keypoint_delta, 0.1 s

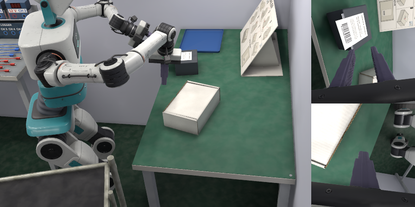R -80 982 1406, -13 98 15, -99 -14 7, 0. L -73 975 1660, 80 59 -14, 58 -81 -10, 36. Base. Camera 1118, -7 61 79, 99 12 0

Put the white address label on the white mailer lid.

R500500499505501500497499501 L501500499500501501500501501 B471499541
